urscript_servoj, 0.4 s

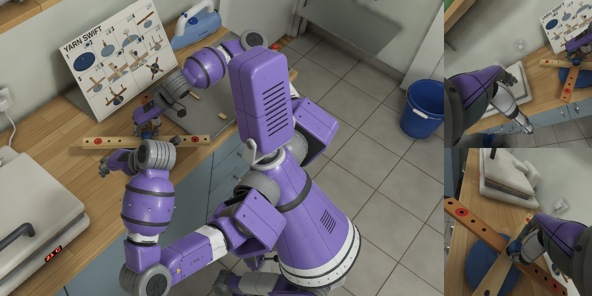R joints 140 34 -98 109 83 -56 37, 517 7 133, 0 0 -100, 72 69 0, 16, tips 15 25 124, 15 68 125, 7 44 64, -10 42 57. L joints 152 72 -60 120 100 -111 50, 375 280 336, 0 0 -100, -100 0 0, 96, tips 15 12 123, 21 -106 124, 4 -106 125, -13 -107 122. Torso joints 343. Base. Camera -130 843 1465, 25 -55 -80, -86 -50 8
servoj([2.4467, 0.5963, -1.7181, 1.9040, 1.4558, -0.9710, 0.6424]) # right
rq_move(213) # right
set_thumb([0.015, 0.025, 0.124]) # right
set_index([0.015, 0.068, 0.125]) # right
set_middle([0.007, 0.044, 0.064]) # right
set_ring([-0.010, 0.042, 0.057]) # right
servoj([2.6532, 1.2516, -1.0537, 2.1018, 1.7443, -1.9317, 0.8725]) # left
rq_move(0) # left
set_thumb([0.015, 0.012, 0.123]) # left
set_index([0.021, -0.106, 0.124]) # left
set_middle([0.004, -0.106, 0.125]) # left
set_ring([-0.013, -0.107, 0.122]) # left
set_torso([0.343])
set_base([0.000, 0.000, 0.0000])

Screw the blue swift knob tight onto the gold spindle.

servoj([2.4872, 0.3690, -1.7253, 1.9161, 1.2291, -1.5033, 1.6988]) # right
rq_move(252) # right
set_thumb([0.017, 0.041, 0.119]) # right
set_index([0.018, 0.050, 0.120]) # right
set_middle([0.007, 0.045, 0.063]) # right
set_ring([-0.010, 0.042, 0.056]) # right
set_base([0.000, 0.000, -0.0001])
